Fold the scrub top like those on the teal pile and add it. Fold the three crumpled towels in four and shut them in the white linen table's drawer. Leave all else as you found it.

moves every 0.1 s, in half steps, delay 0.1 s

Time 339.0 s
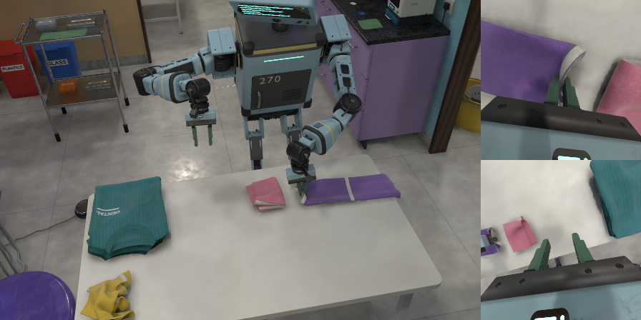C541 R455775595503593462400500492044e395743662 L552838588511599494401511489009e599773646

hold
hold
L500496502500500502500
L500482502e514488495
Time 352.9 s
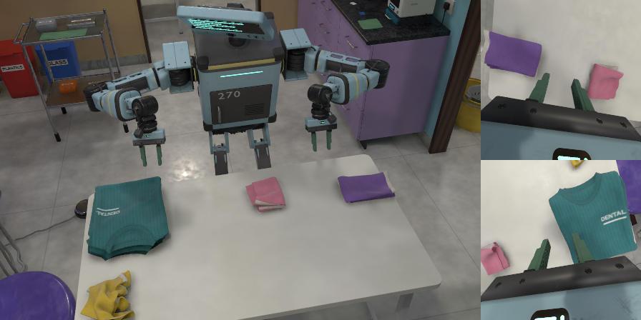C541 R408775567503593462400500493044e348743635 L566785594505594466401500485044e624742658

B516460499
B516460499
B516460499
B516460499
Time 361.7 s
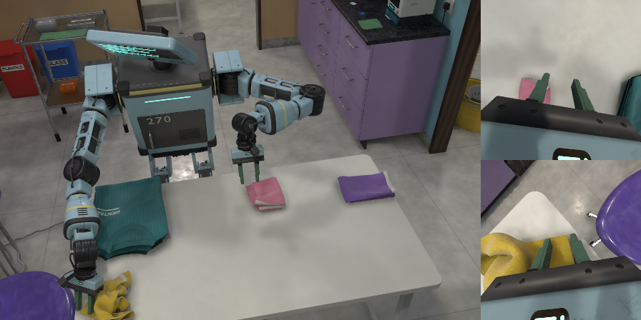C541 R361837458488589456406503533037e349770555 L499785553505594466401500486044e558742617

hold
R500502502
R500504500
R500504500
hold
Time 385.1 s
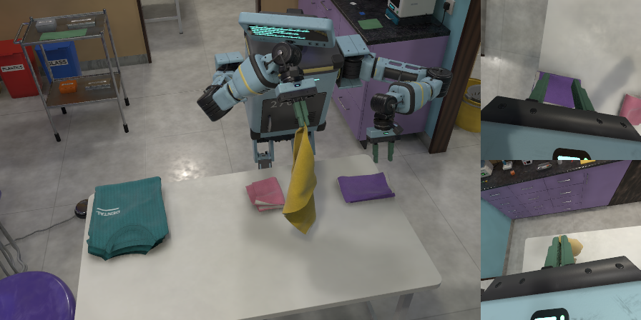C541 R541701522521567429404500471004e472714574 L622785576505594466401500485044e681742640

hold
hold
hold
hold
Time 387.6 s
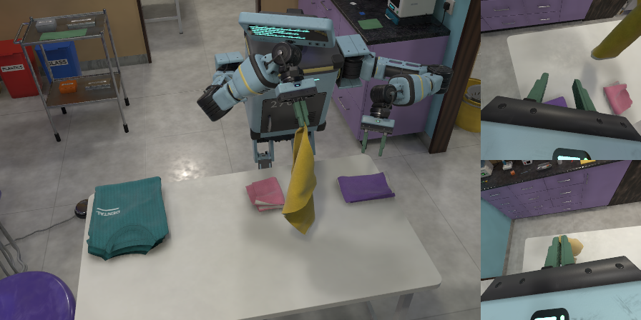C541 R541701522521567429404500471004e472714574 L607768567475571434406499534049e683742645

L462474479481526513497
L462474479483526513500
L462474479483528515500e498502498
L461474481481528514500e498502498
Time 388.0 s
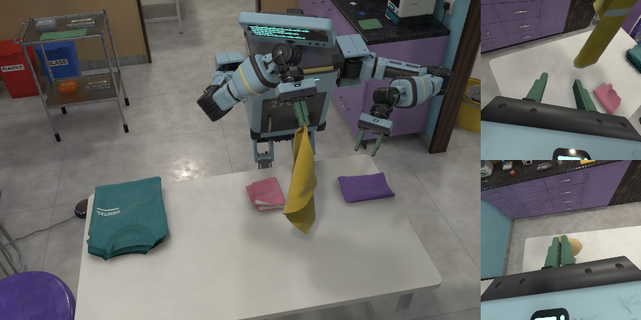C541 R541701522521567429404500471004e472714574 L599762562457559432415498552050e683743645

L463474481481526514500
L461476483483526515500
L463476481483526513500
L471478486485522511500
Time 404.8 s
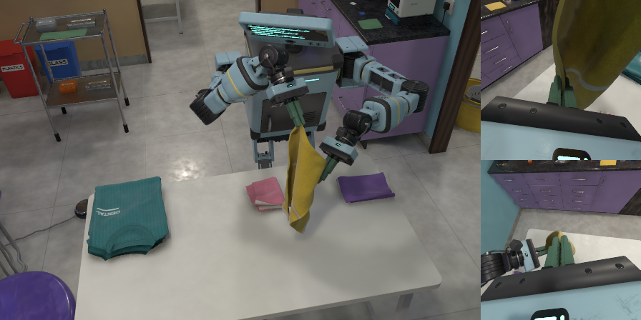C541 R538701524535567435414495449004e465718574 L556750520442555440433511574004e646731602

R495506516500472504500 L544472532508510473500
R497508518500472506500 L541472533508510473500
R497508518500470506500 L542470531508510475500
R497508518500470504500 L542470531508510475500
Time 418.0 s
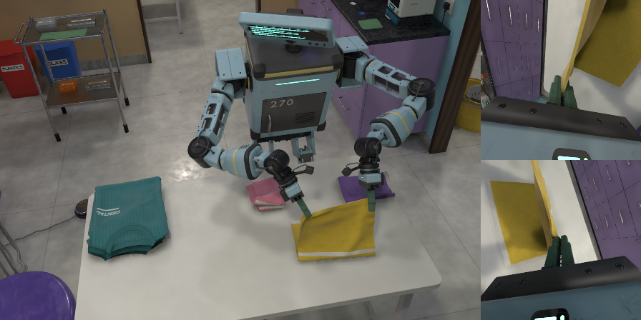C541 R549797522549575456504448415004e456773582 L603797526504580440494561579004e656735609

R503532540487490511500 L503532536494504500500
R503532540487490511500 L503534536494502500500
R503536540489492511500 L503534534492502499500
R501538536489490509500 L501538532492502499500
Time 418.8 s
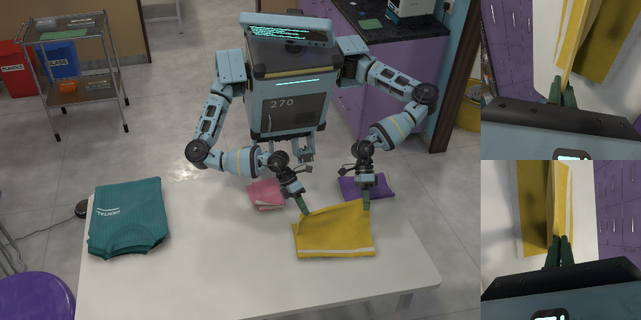C541 R550813538545574450524436427004e451781588 L603813540503573432497568573004e663745615

R499526516496492506500 L499524516496500502500
R499514508498496504500 L499512510
hold
hold
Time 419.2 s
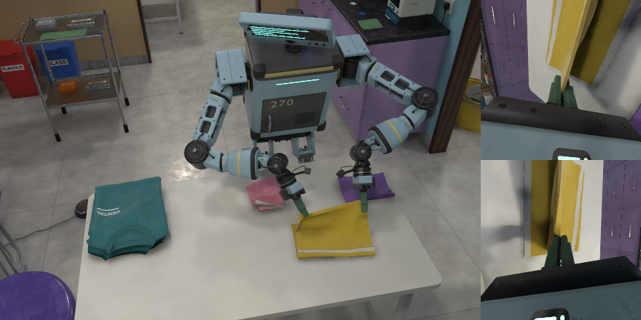C541 R549818542545573449530434431004e450783590 L603818544502572430497570572004e664750617

hold
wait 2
R500506502498500500500 L500506500
R500514506496498502500 L500514502498500500500e496504498
R499524510494498502500 L500524506496500500500
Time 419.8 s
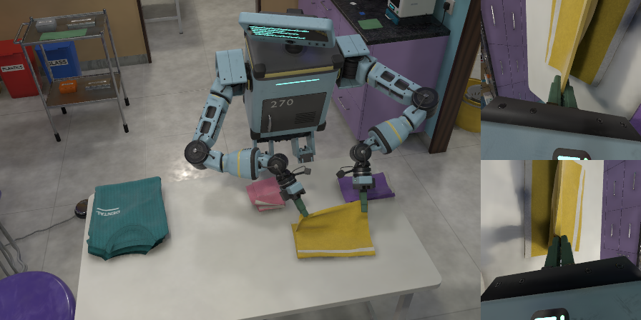C541 R549819543545573449530433432004e450783590 L603819544502572431497569572004e664750617

R499528512494498502500 L500528506
R499534516494498502500e497512512 L499534508496500500500
R499532514494500502500 L499532508
R499530514494500502500 L499534510496500500500
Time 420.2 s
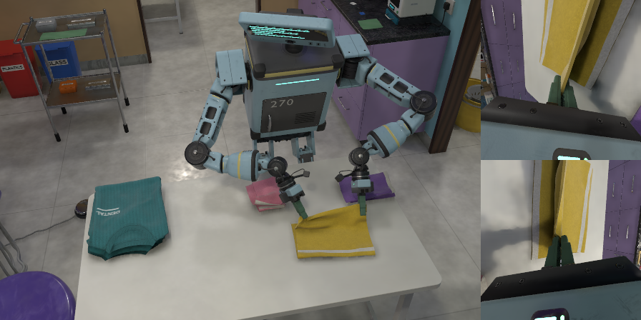C541 R549826545545571446532431435004e449786593 L603826545502570429497571570004e663754617

R499532514494498502500 L499532508496500500500
R499526510494498502500 L500526506496500500500
R499518508496498502500 L500516504
L500508502
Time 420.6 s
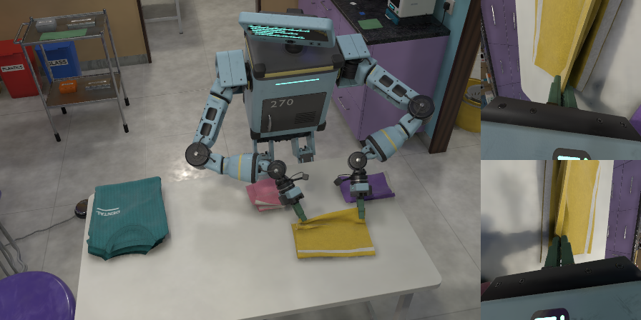C541 R549832548545569444533429438004e449789596 L603832547503568427498573568004e662759618

R500504502
hold
hold
R500498504 L500500504
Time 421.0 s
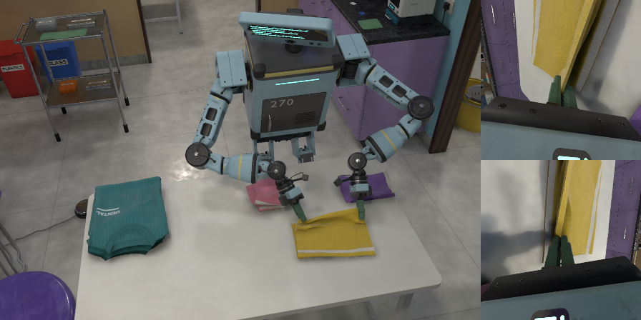C541 R549832548545569443533428438004e449790597 L603832547503568427498573568004e662760618

R498498506 L500500506
R497498510 L499498510
R497498512 L499498512
R497498512 L499498510
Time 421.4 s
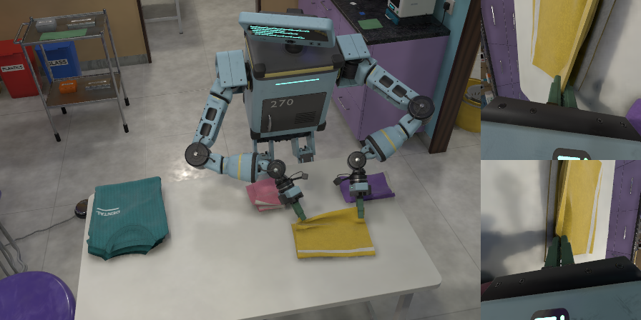C541 R549832550545569443533428438004e448790597 L603832549503568427498573568004e663760618

R497500508 L502500506
R500500504
L500500502
hold
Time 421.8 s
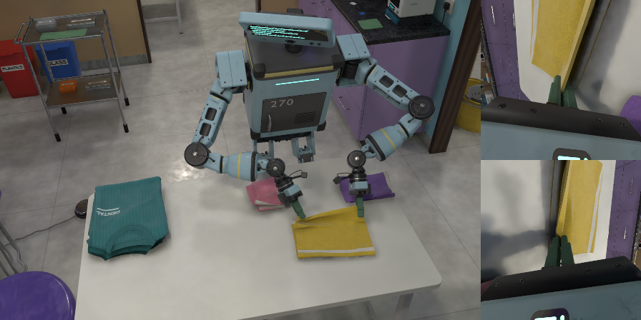C541 R548832551545569443533428438004e448790598 L603832550503568427498573568004e663760619

hold
R500500500500500500515 L500500498500500500514
R500500500500500500507 L500500498500500500508
hold
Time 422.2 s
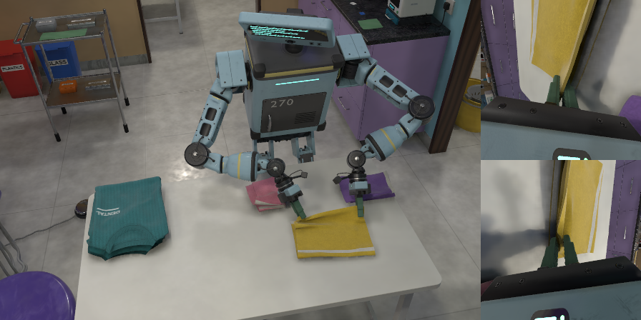C541 R548832551545569444533428438018e448790598 L603832550503568427498573568013e663760619

hold
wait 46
R500500500500500500511 L500500500500500500511
hold
hold
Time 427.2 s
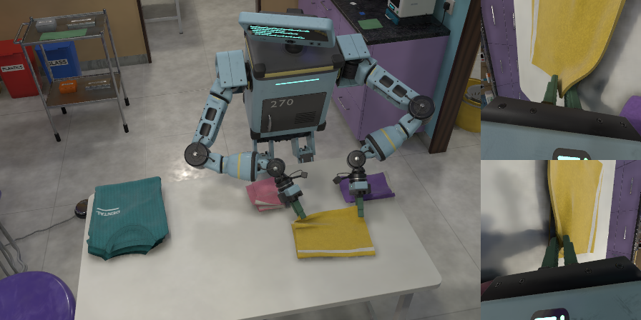C541 R548832551545569443533428438012e448790598 L603832550503568427498573568021e663760619

hold
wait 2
R496494506 L501494508
R493488511500500500504 L501488516500500500504
R488482519 L500480522
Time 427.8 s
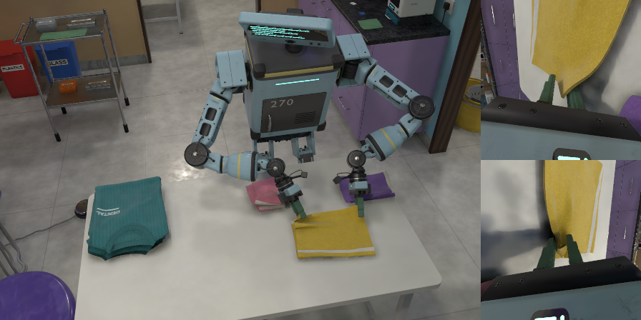C541 R548832551545569443533428438022e447790598 L603832550503568427498573568023e663760619

R486478525 L500476528e513486507
R484474527500502500500 L500474530e513484507
R484472525502506500500 L502474530502498502500e513484509
R483466517508516497500 L502468522507492509500
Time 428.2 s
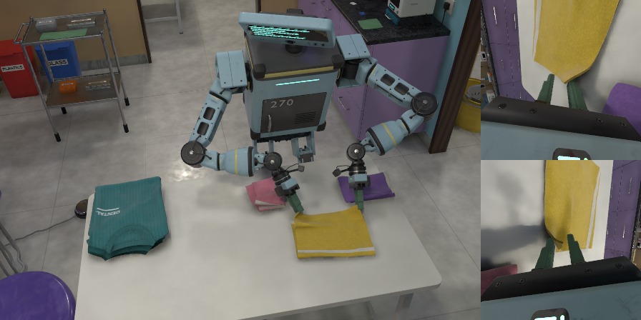C541 R545827556544569443533428438026e444790599 L603827556503568427498573568027e666757621

R479464508514526495504 L505464514511486513504
R477462506519532493500 L507460511513482515500
R479460506519532493503 L507462513515482515506
R479460506518532495500 L507460513515482515500
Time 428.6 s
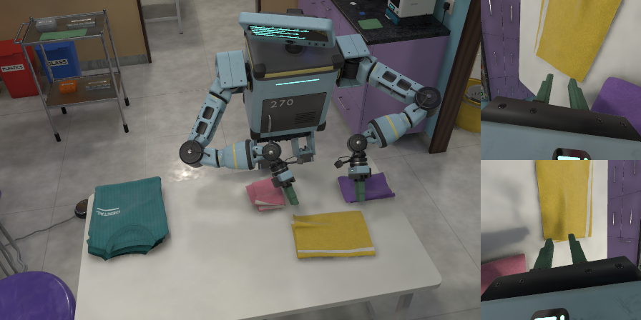C541 R540819559537573443519434427030e444789599 L603819560503573432485568572031e669753623

R478462504516532495500 L507462511513482515500
R472462504517532493500 L508464505511480515500
R466462501515532491505 L506466498513478513505
R462462499515534491500 L504466494513478513500
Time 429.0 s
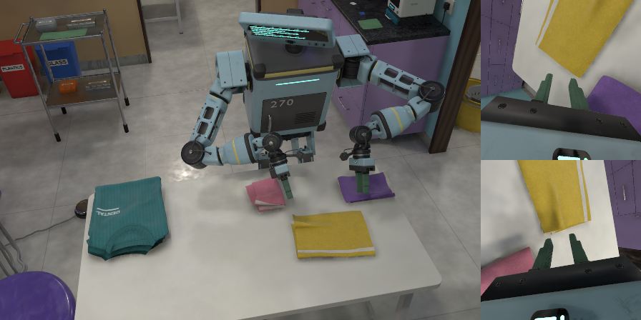C541 R535811560527579446498444417033e446789597 L605811562503579439468558575033e671748625

R460462499515534493500e497486492 L504466494511478513500
R462462501515532493500 L504468494511478513500
R464462501515532491505 L504466496511480513505
R462464501515534491500e493480487 L504468496511480513500e498478496
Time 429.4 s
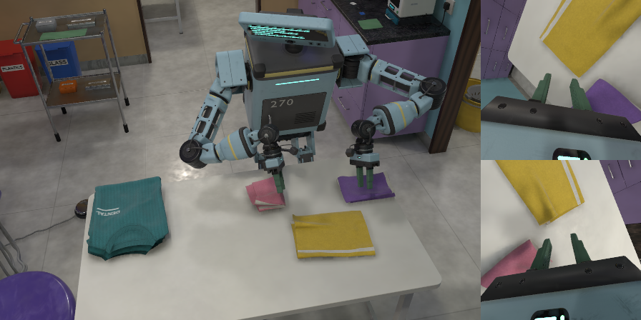C541 R528804560520583448477453415038e445786596 L606804561504584446452549573038e671744625

R462462501515534493500e487466481 L506466495511478513500
R462462499515534493500e484460481 L504468496511478513500
R464462499513532491503e481460484 L504468496511478511503
R470470502511526493500e483466489 L504474496509482509500
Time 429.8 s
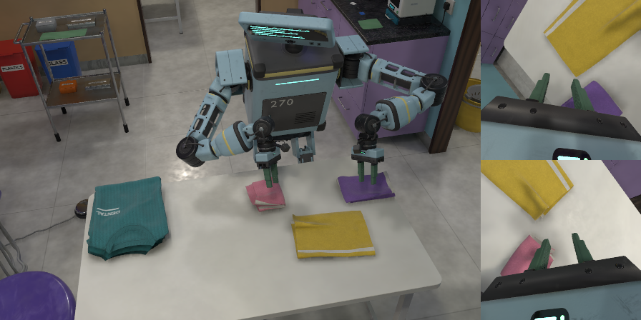C541 R519795560513588455451466420043e443780592 L607797561503589454435536567043e671740624

R478478502508518495500e487474493 L502480498507488507500
R488488501506510498500e494486496 L500490500504494504500
Re500494498
R502500498 L500500500
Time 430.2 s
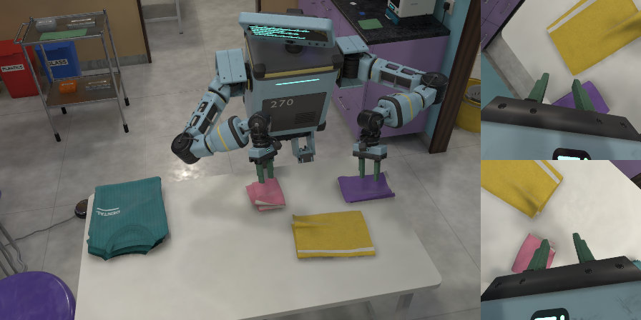C541 R514790560510590459439473426046e440775591 L607792560502591459427529562046e671738624

hold
R498500500 L498502498
R484496499500506498500e480484504 L485504493502494502500
R466492497500512496500e457468511 L465506485504486502505
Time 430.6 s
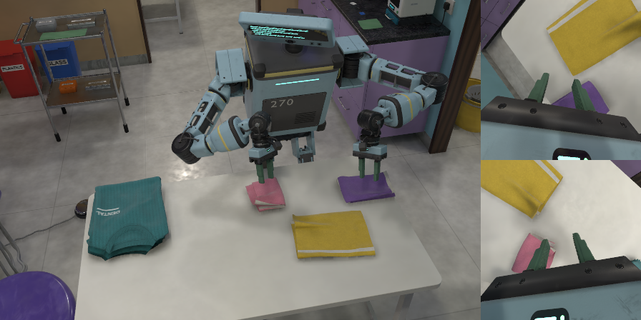C541 R514790560509591459439473426046e440774591 L607792560502591459427529562046e671738624

R444488495501518492500e436452523 L444510473506478504500
R428486496503524490500e427452538 L428514468507474507500
R422482496503526490500 L421514465507472507500
R422480496503526490500 L419514465507470507500
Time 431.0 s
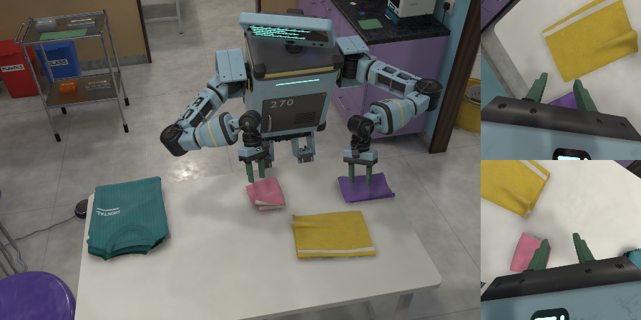C541 R503788559508591459429477434046e428766595 L597795555504593464418524551051e661740613

R422482496505526490500 L421516465509470507500
R422482494503528490500 L423516466507472507500
R426486494503528490500 L422522468506472504500e415510459
R432488497503526490500 L424530472506474504500e413514465
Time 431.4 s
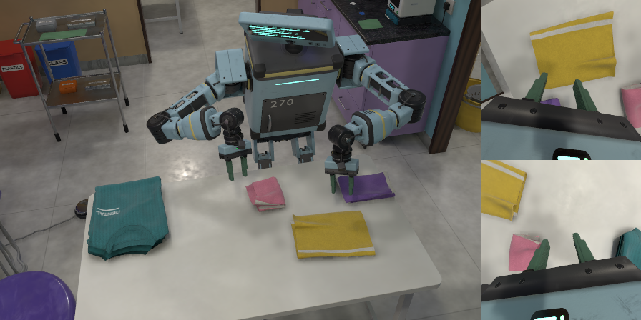C541 R486783558507591460415484449046e415759607 L580798547506595471407516533051e643743600

R438490497501526492500 L426536474506476504500e414520473
R442492497501526492500 L428542476504478502500
R442494497501526490500 L428546476504478502500
R442496499501526490500 L428546476504478502500
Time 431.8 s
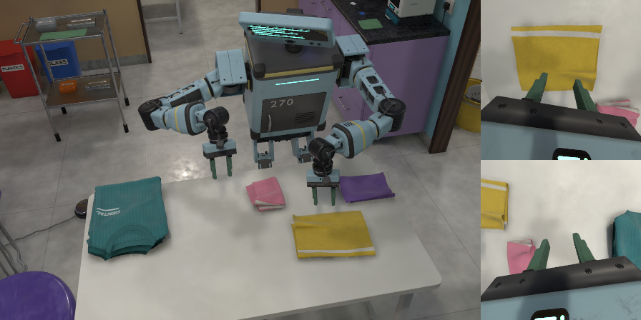C541 R473781557505591460406490467046e406752617 L564805541509597477402513516051e624747594

R442494497501526492500 L428544476504478502500
R444494497501526492500 L430544476504478502500
R454494498501522492500 L443536481502482502500
R468496499498516494500 L459524487500488500500
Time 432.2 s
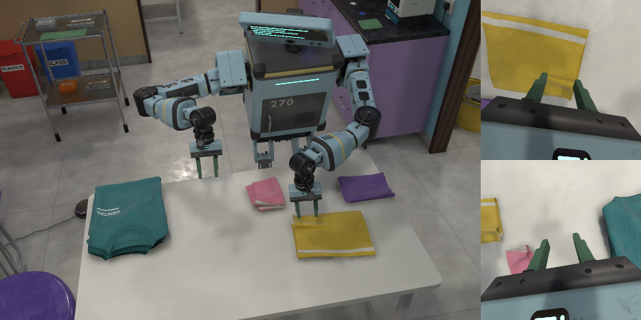C541 R460780556503592460401497485046e401743628 L548815535511598482401511500051e602753592

R484498501 L481512492500494500500
R494500500500502500500
R500500500
hold
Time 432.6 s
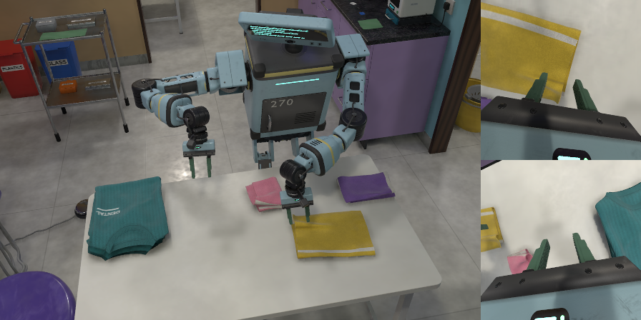C541 R456780556503591459400500493046e400738632 L543818533512598484401511494051e593755593

L500502498498500500503
L498512496496500500500
L499524492494502500492
L499540488490502499500
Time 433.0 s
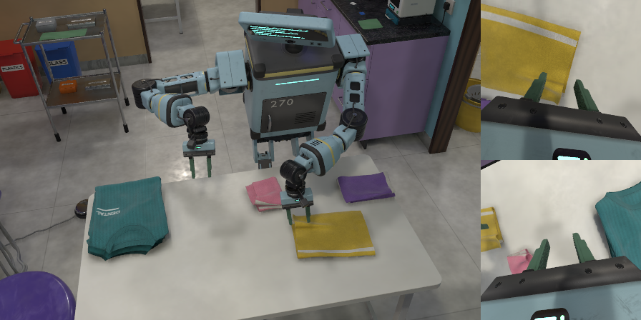C541 R456780556503591459400500493046e400738632 L543819533512598482401511494054e593755593

L499548486486502499491e496518504
L499546488488502499500
L501538490
L501530492498500500500
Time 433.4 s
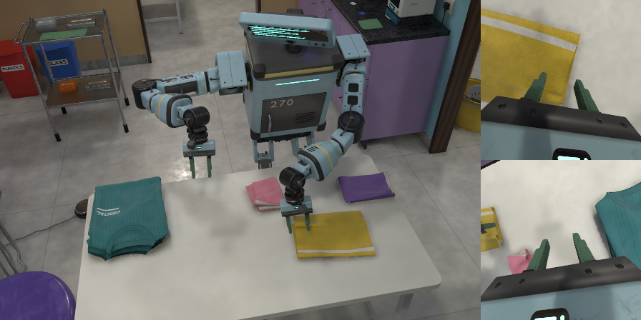C541 R456780556503591460400500493046e400739632 L543829530513596474401511494054e592759594

L501526492498500500497
L500522494
L500516498
hold
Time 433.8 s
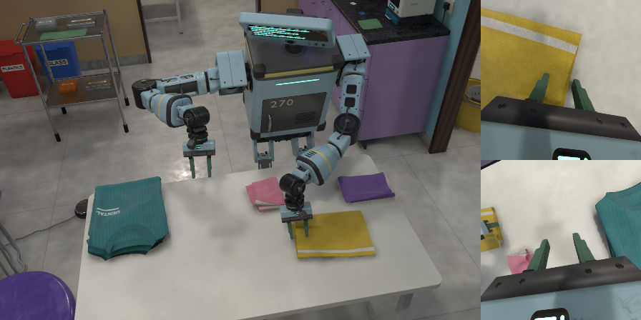C541 R456780556503591459400500493046e400739632 L543835529512596473401511494045e589763596

L498502500
hold
hold
L502502500
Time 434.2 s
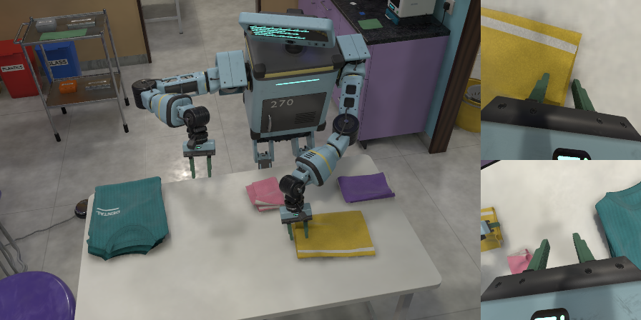C541 R456780556503591459400500493046e400739632 L543835528512596473401511494045e588763596

L502504500
hold
hold
hold
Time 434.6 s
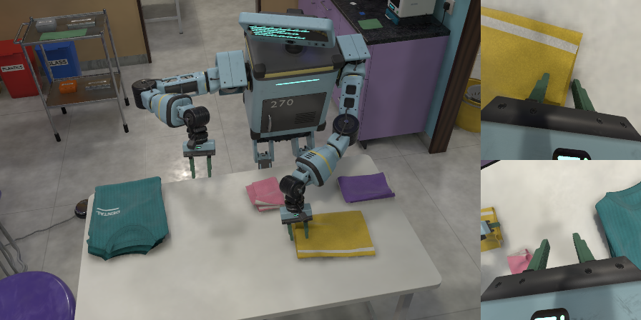C541 R456780556503591459400500493046e400739632 L543836528512596473401511494045e588763596

L500502500
L500504500
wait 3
L500502500
L500504498
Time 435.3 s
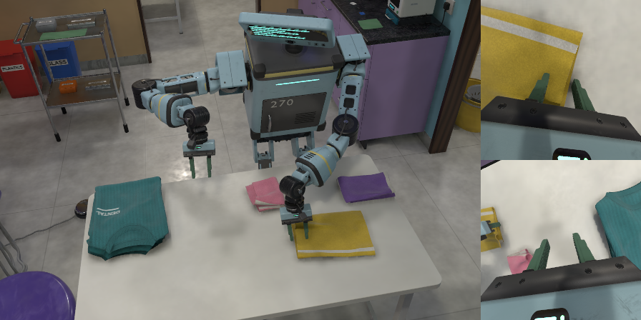C541 R456780556503591459400500493046e400739632 L543837528512596473401511494045e588764596

hold
hold
hold
L500502500
L500504500
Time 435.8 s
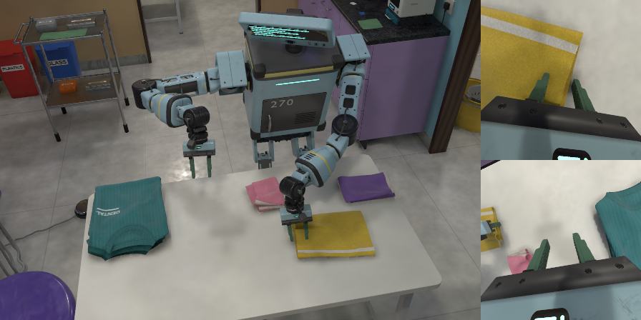C541 R456780556503591459400500493046e400739632 L543837528512596473401511494045e587764597

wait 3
L500502500
L500504500
hold
hold
L502504500500500500496
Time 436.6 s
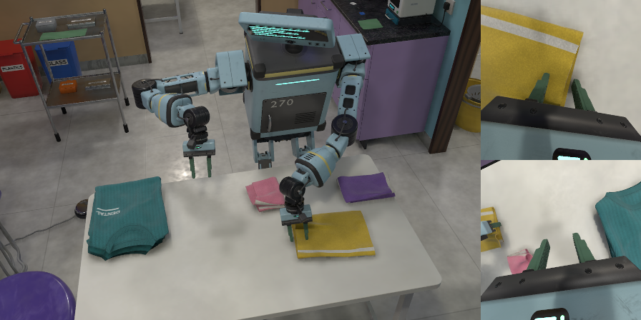C541 R456780556503591459400500493046e400739632 L543838528513595473401511494045e587764597

L504504500500500500491
hold
L504504500500500500495
L506504500
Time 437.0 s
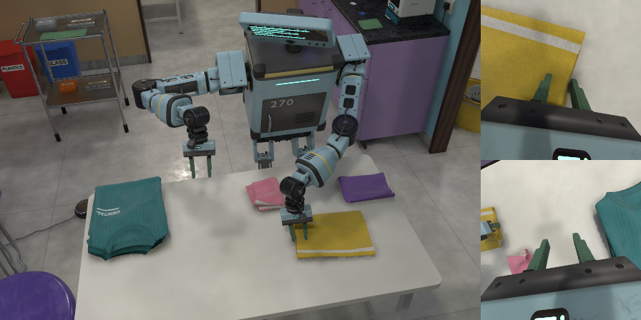C541 R456780556503591459400500493046e400739632 L544838528513595473401511494036e588764597

L506504500500500500496
L508504501
L506504500502500500495
L506504500
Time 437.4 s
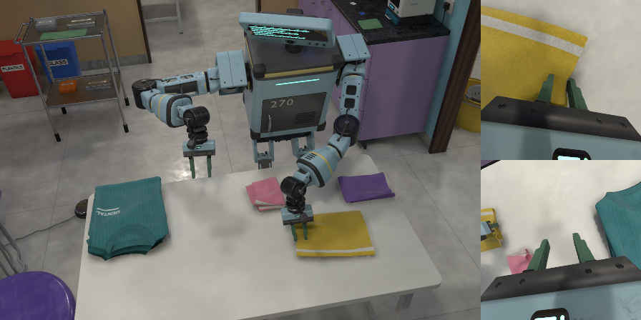C541 R456780556503591459400500493046e400739632 L545838528513595473401512494023e589764596

L504504500500500502496
L506504500
L506506500500500500495
L508506499
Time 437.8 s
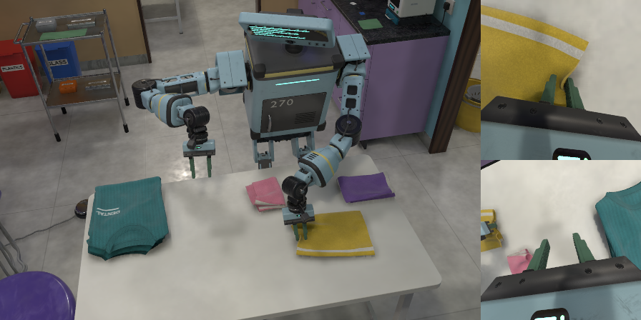C541 R456780556503591459400500493046e400739632 L546837529513595473401511494016e591764596

L506506500500500500495
L508506501
L506506500
hold
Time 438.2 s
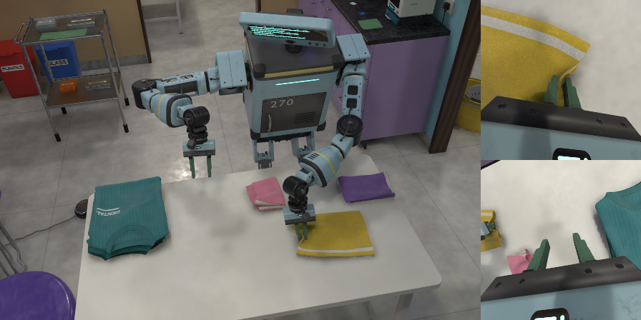C541 R456780556503591459400500493046e400739632 L546837529513595473401512494013e592764596

hold
L504506500502498500495
hold
hold
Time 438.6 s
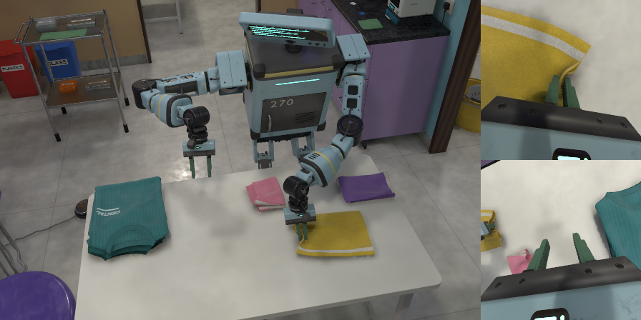C541 R456780556503591459400500493046e400739632 L547837529513595473401512494010e592764596

hold
L502506500500500500495
hold
hold
hold
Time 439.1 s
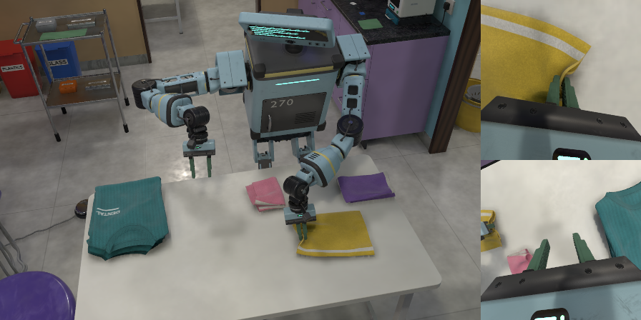C541 R456780556503591459400500493046e400739632 L547837529513595473401512494007e592764596

hold
hold
L502498498500500502500
L504488498500500504500
L506474498500500506500
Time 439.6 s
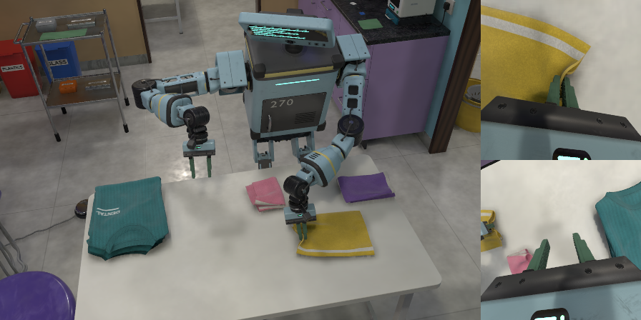C541 R456780556503591459400500493046e400739632 L547836529512595473401511494006e593764596

L506464500501500508500
L506460500501500510500e537476489
L510460501499500510500
L514462501499500512500
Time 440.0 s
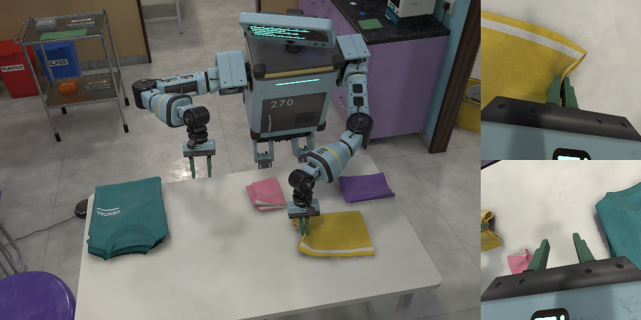C541 R456780556503591459400500493046e400739632 L548829529506596473400505494006e600761594

L518464499501500514500
L520464500501500516500
L518466499501500516500
L520468500501500516500
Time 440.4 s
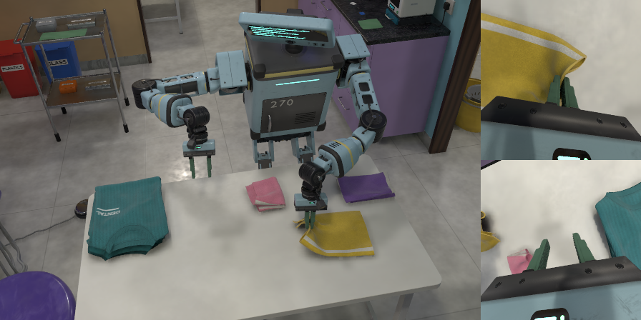C541 R456780556503591459400500493046e400739632 L552821529496596472400494494006e611758593

L522470502501500516500
L528474500499500518500
L532478501499500518500
L534480501501500518500
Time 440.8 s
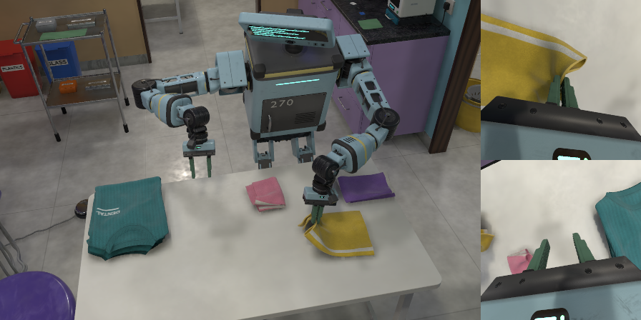C541 R456780556503591459400500493046e400739632 L557814529484594471402482494006e622757595

L532480501500500520500
L534482501500500520500e555500518
L536486503501500518500
L536490501498500520500
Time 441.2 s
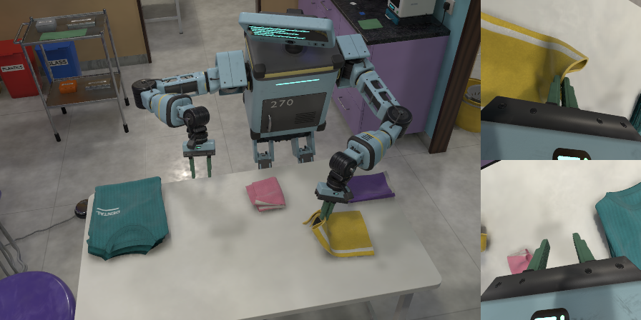C541 R456780556503591459400500493046e400739632 L564811529473592471405470494005e634758599

L536496501498500520500
L538498501500500520500
L536498503500500520500
L530498500501500516500
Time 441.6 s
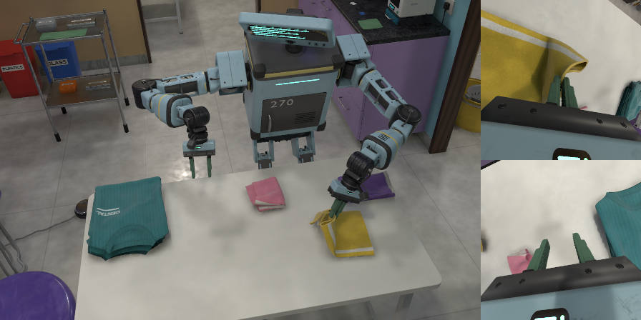C541 R456780556503591459400500493046e400738632 L573809530458586470411455495005e644760604

L522498500499500512500
L510498501499500508500
hold
L500500500
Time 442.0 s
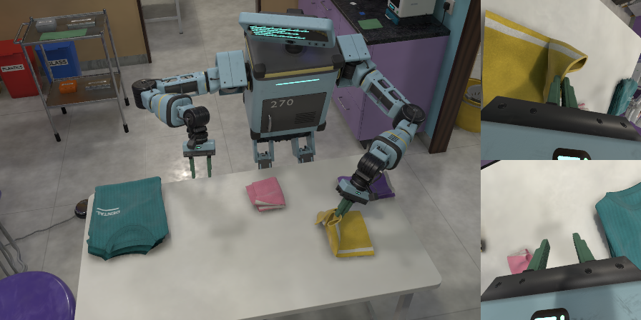C541 R456780556503591459400500493046e400739632 L577809530452582469415448495005e649763608

hold
hold
hold
hold
